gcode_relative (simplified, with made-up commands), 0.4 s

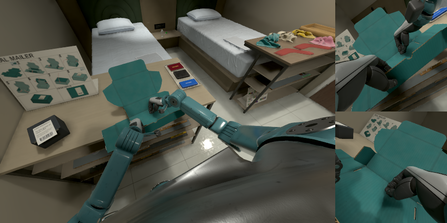R 534 -131 16, 3 35 -93, 96 24 12, 0, tips 14 48 122, 21 51 126, 4 45 120. L 418 -40 42, 4 -18 -98, -100 0 -4, 10, tips 16 -41 123, 21 -70 125, 4 -62 125. Base. Head -27 53. Camera 129 -33 562, 53 -27 -80, -45 -89 0

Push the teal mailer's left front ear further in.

T2 G91 G1 X0.4 Y-0.4 Z0.6 A0.1 B0.5 C-0.2 S0.6
T2 M100 (thumb) 0.2 -2.5 -0.7
T2 M100 (index) 0.0 3.1 -0.8
T2 M100 (middle) -0.1 3.4 -0.8
